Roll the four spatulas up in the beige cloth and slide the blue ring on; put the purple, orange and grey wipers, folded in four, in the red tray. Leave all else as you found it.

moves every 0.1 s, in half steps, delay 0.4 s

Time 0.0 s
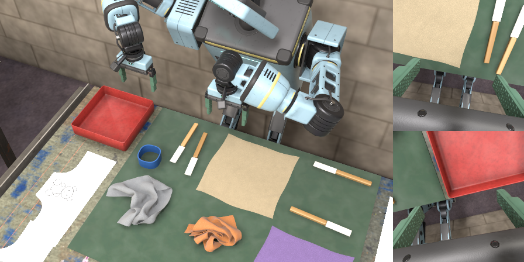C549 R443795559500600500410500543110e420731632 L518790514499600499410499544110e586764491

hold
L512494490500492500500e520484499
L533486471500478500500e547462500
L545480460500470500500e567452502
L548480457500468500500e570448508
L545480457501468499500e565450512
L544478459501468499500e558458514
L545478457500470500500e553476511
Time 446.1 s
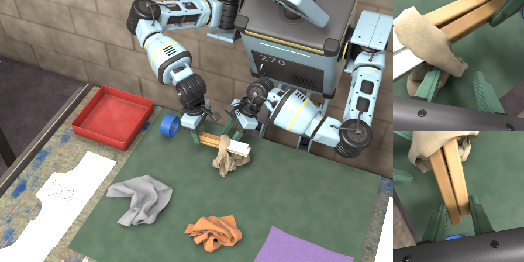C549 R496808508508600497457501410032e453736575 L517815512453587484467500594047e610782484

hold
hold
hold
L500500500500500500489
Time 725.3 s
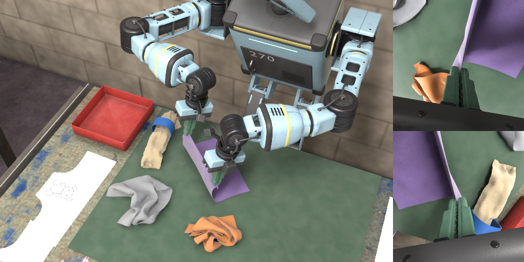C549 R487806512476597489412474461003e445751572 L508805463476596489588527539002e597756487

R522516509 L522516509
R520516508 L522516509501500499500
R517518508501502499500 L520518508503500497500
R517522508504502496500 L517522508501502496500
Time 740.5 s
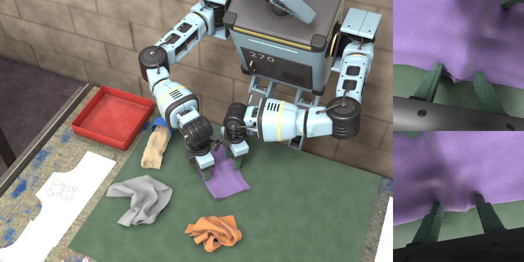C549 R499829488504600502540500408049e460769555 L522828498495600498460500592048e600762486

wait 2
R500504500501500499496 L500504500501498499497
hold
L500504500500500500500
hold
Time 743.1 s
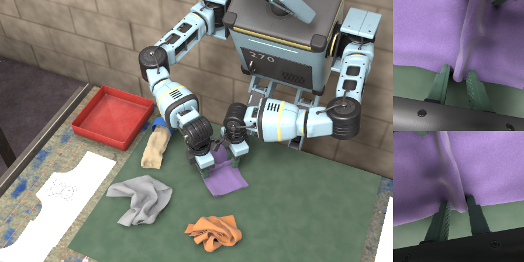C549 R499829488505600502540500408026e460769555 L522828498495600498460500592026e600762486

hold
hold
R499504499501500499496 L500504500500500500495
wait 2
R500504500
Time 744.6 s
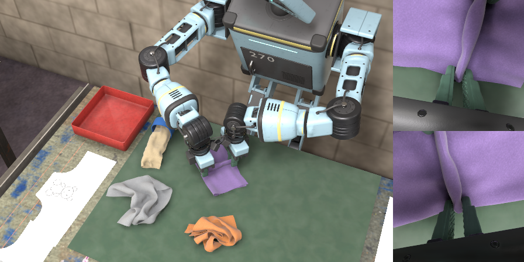C549 R499829488505600502540500408012e460769555 L522828498495600498460500592010e600762486

L501506499500500500497
hold
hold
hold
hold
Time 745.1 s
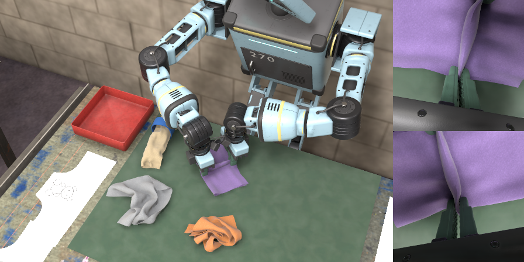C549 R499829488505600502540500408006e460769555 L522828498495600498460500592004e600762486

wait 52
R499500499 L503498500
R499492499 L503492500
R499488499 L501488499
R497482500499500501495 L500484500
R497474500 L500474500
R499466499501500499500 L501464501
R499460499 L501460501
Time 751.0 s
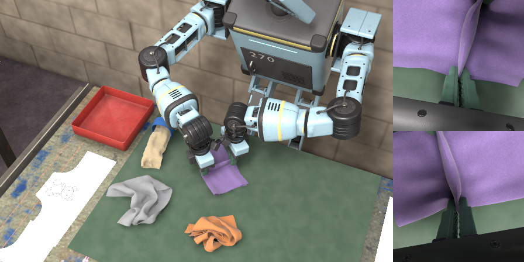C549 R499828488506600502540500408005e460769555 L522827498495600498460500592004e600761486

R500460500 L500460500499500501500
R500462500501500499500 L500462500
R500460500e501474499 L500462500500500503500e506474500
R499460499 L500462500
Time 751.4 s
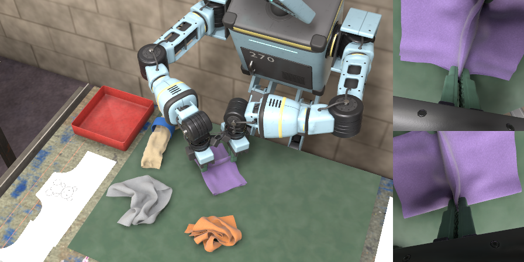C549 R499822488506600502540500408003e459766555 L522821498495600498460500592004e601759486

R500462500501500499500 L501460499
R500462500 L500460500500500500500
R499462499 L499462499499500501500
R496468502500508497500 L497470494499508501500
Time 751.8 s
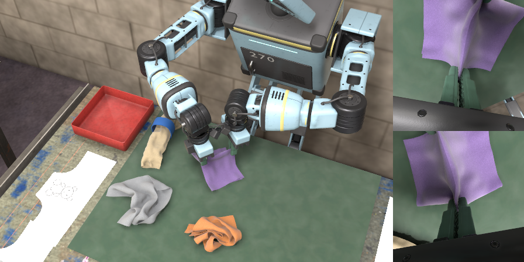C549 R499813488507600503540500408003e459761555 L522813498493600497460500592004e602754486

R493474504500518497500 L497476489500518503500
R490478505501522499500 L495478485500522503500
R492478503501522499500 L495478485500522503500
R493478504500522497500 L494478486500522503500
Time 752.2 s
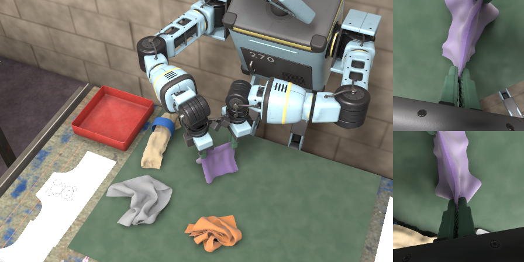C549 R499805488507600503540500408003e460757555 L522804498492600497460500592004e603749486

R493478504500522497500 L494478486499522501500
R492478503501522499500e492484512 L494478486499522501500
R493478504503522497500 L494478486500522503500
R493478504500522497500 L495478485500522503500
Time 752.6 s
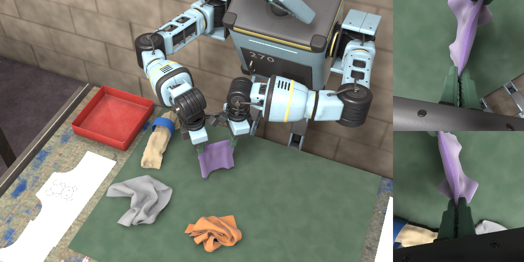C549 R497800489509600502527500404003e458755557 L521799495490599498473500596004e603748486

R493478504500522497500 L495478485500522503500
R492478503501522499500 L494478486500522503500e499488501
R492478503501522499500 L494478486499522501500
R493482504500520497500 L494482486499520501500
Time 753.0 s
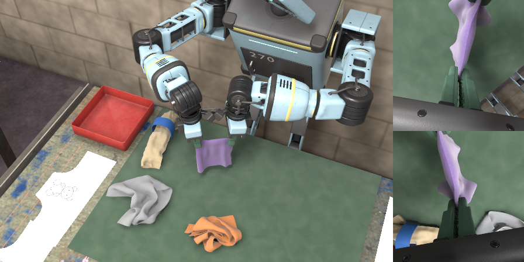C549 R495794490512599501508500400003e456752559 L520793492488599499492500600004e603747486

R493486504500520497500 L493484488501518501500
R494488503501518499500 L491488489501518501500
R494486503500518500500 L491488489500518503500
R494486503499518499500 L493486488500516503500
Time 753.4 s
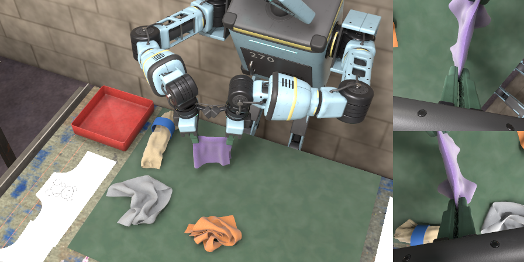C549 R494790491513599499494500400003e455750560 L519789489486599501507500600004e603745487

R496486504500518497500 L491486489501516501500
R496486504500518497500 L490488488500518500500
R494486503499518499500e493484510 L490488488499518501500
R494486503499518499500e493486510 L491486489500518503500
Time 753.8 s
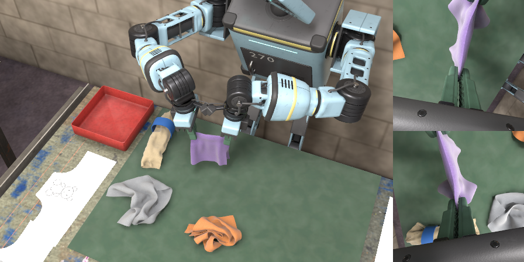C549 R493786492514599497477500403003e453749562 L517785486485599504523500597004e601745487

R494488503501518499500 L493486490500518503500
R497494503501510499500 L496492493
hold
L501500499500500500500
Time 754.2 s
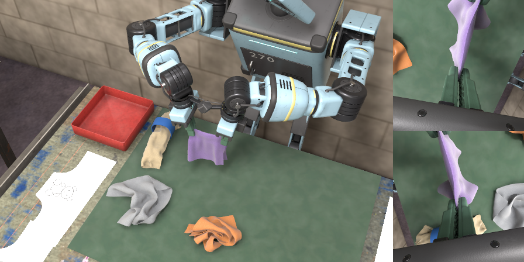C549 R492783492515599494464500407003e452747564 L515782483485599506536500593004e598745488

hold
hold
hold
hold
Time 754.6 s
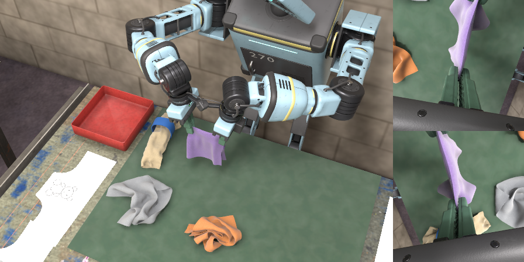C549 R491781493516598492457500410003e451746565 L513780482484598507543500590004e597745489

B500497500
B500493500
R496500502 B500489500
B500486500
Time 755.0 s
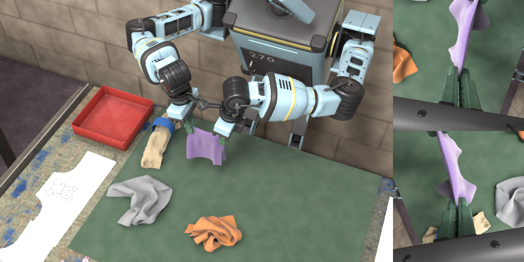C549 R491781493516598492457500410003e451746565 L514780482484598507543500590004e597745489

B500483500
B500480500
B500476500
B500474500
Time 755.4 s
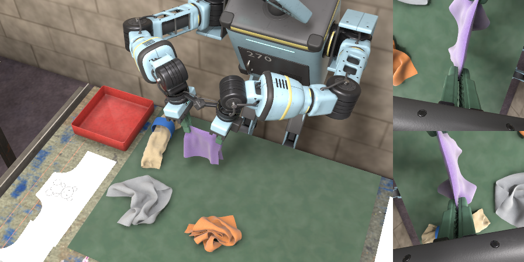C549 R488781494516598493457500410003e449746566 L511780483484598507543500590004e595745490

B500471500
B500469500
B500467500
B500465500
